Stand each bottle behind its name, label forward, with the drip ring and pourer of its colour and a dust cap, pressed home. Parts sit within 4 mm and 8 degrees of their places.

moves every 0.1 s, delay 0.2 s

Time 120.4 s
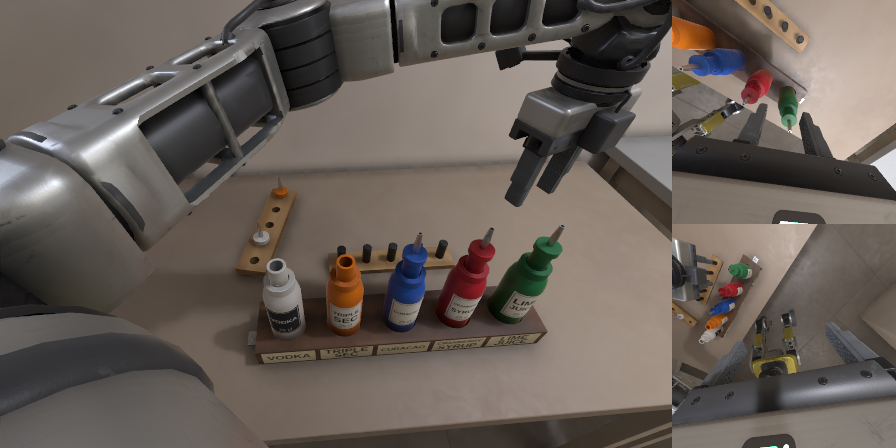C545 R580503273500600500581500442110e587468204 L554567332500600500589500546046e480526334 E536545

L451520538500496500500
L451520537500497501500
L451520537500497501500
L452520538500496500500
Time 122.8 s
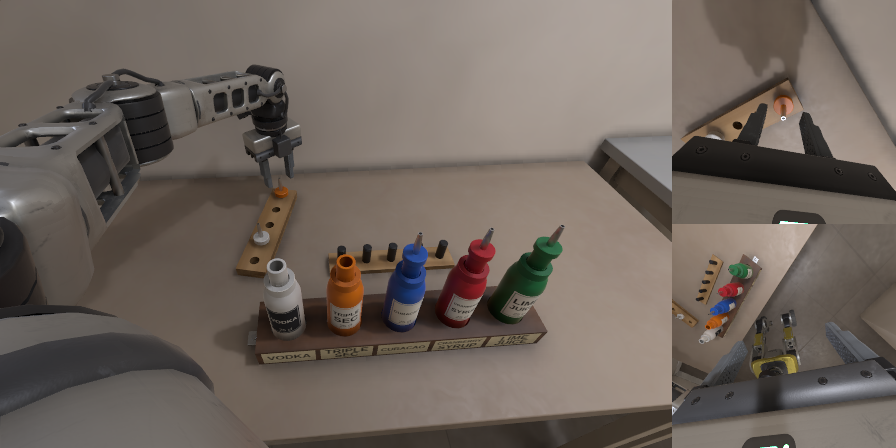C545 R580503273500600500581500442110e587468204 L466621400500600500577500564046e441548335 E536545

L500502500501499500460
L500500500501500500469
hold
L500498500
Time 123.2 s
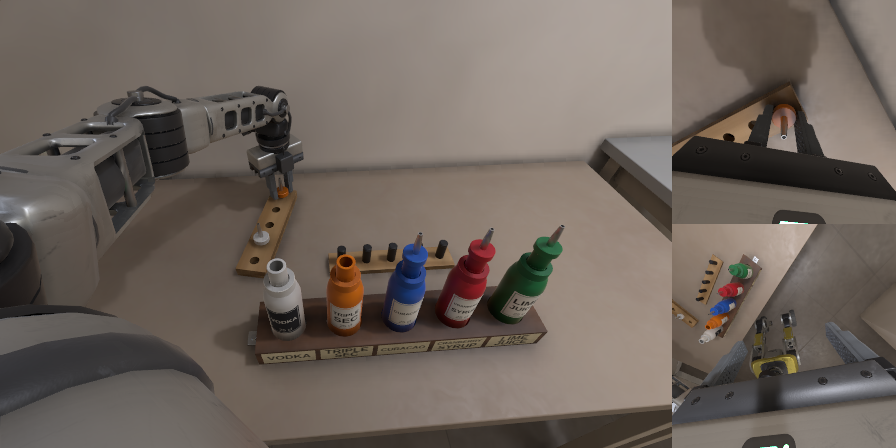C545 R580503273500600500581500442110e587468204 L466624400500600500577500564030e442549334 E536545

L500485500
L501471499
L504461491
L508458480
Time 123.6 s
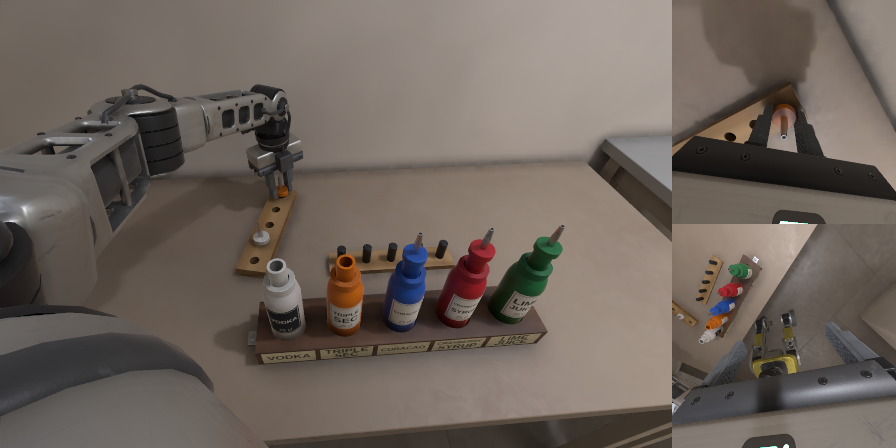C545 R580503273500600500581500442110e587468204 L466618399500600501577500564030e439546334 E536545

L514461467499500500500
L519466456
L521470450
L522472447
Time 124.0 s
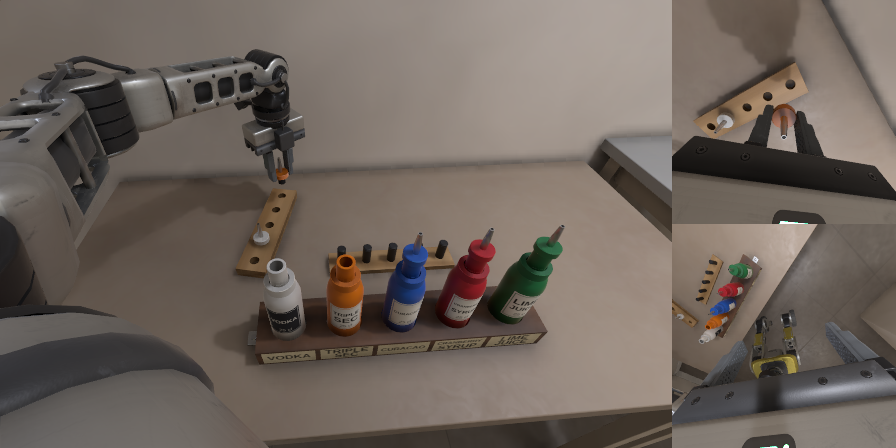C545 R580503273500600500581500442110e587468204 L471603389500600501577500564030e425539331 E536545

L523473445
L524473445e491491496
L524473445e496489499
L523473445
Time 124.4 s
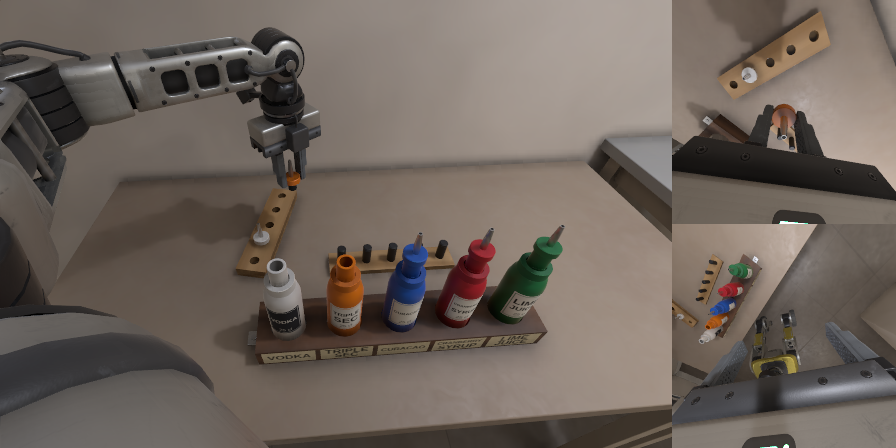C545 R580503273500600500581500442110e587468204 L480590366500600501577500564030e418535328 E536545

L523474445
L524473445
L524474445
L524476446
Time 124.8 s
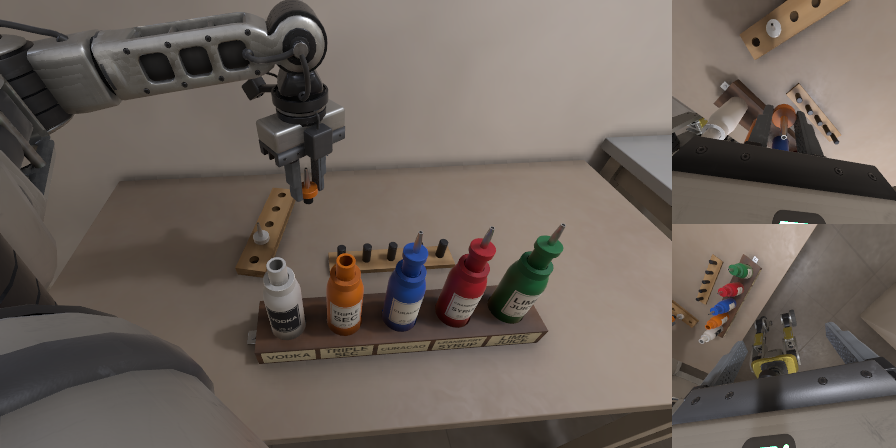C545 R580503273500600500581500442110e587467204 L491577340500600501577500564030e421531329 E536545

L522484450
L519495457
L512509472
L505520487
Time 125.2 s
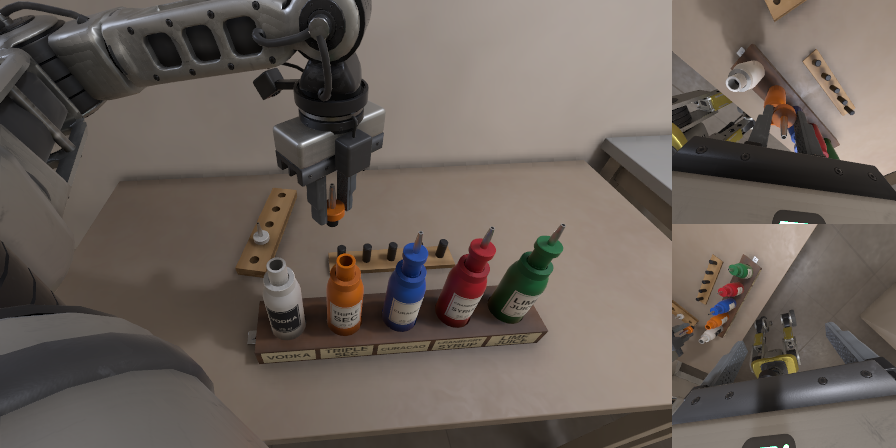C545 R580503273500600500581500442110e587468204 L499570321500600501577500564030e431529334 E536545

L502516496
L501506499
hold
hold
